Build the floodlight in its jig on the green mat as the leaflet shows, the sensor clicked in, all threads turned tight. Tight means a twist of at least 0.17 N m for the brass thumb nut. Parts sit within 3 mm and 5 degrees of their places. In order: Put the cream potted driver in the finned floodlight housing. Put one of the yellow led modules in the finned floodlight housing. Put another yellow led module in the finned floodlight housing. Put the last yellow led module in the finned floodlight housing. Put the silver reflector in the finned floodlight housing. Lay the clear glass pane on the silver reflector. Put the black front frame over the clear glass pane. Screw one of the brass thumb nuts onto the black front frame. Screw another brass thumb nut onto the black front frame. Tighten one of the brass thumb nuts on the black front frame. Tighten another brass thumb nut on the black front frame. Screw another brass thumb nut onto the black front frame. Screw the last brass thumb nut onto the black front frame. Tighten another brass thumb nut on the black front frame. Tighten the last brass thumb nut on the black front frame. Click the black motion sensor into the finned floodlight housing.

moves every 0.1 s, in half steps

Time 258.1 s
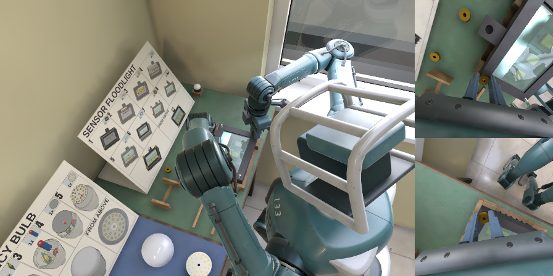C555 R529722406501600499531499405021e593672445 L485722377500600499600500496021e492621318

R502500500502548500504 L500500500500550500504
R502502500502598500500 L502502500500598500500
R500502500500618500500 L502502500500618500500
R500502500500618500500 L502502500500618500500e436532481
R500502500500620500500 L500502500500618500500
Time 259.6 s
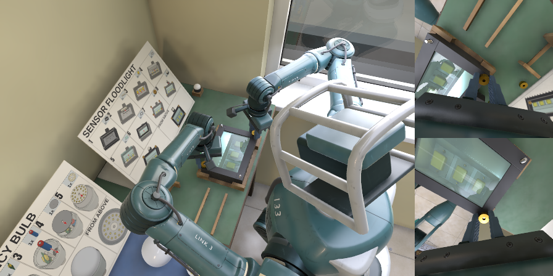C555 R529722406501600500468500595021e593671445 L485722377500600500400500503021e463643309

R500502502500618500500 L500502502500618500500
R500502502500620500500 L500502502500620500500
R500502502500620500500e502496500 L500502500500620500500
R502502500500618500500 L500502500500618500500
R502502500500618500500 L500502500500618500500e492520501
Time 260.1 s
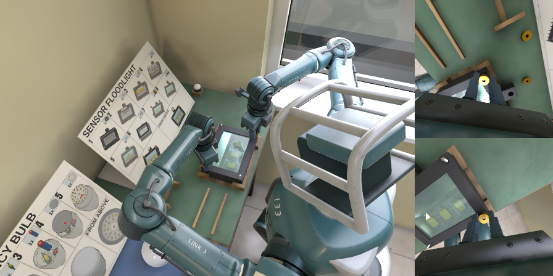C555 R529722407501600500571500571021e593671445 L485722377500600500459500591021e459650309

R502502500500618500500 L500502500500618500500
R502502500500620500500e502496500 L500502500500620500500
R502502500500620500500 L500502500498620500500
R502502500500620500500 L500502500500620500500
R502502500500618500500 L500502500500618500500
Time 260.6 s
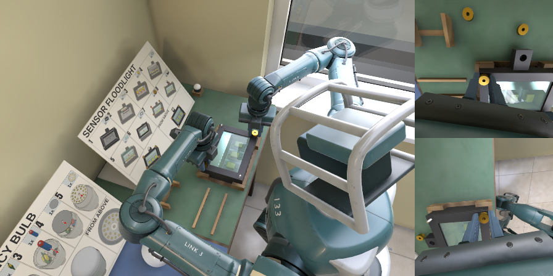C555 R529722407501600500595499468021e593670445 L485722377500600500563500577021e457656308

R502502500500610500500e500494500 L500502500500610500500e498512502
R502502500500570500500 L500502500500570500500
R502502500500526500500 L500502500500526500500
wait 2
R500500500500500500500
hold
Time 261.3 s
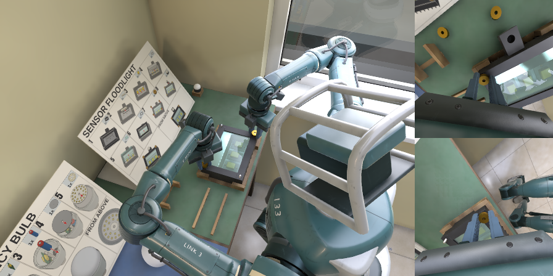C555 R529722407501600500573499431021e593669445 L485722377500600500590500544021e456657308

hold
hold
R500500500500500500510 L500502500500500500510
L500502500500500500509
hold
hold
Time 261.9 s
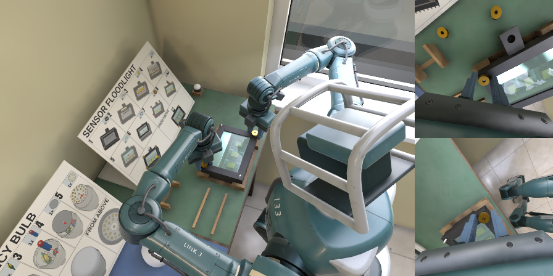C555 R529722407501600500573499431031e593669445 L485722377500600500590500544030e456657308

R500500500500496500500 L500500500500496500500
R500500500500460500500 L500500500500460500500
R500502500500416500500 L500500500500416500500
R500502500500392500500 L502500502500392500500
R500500500500386500500 L502500500500388500500
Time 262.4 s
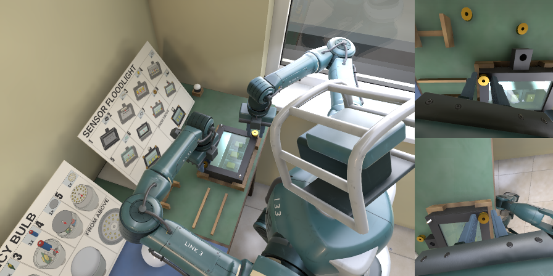C555 R529722407501600500599499487031e593670445 L486722377500600500547500588030e457656309

R498500500500386500500e500498500 L500498500500386500500e508478501
R500500500500386500500 L498498500500386500500
R500500500500386500500 L500500500500386500500
R500500500500384500500 L500500500500384500500e510474501
R498500500500386500500 L500500500500386500500
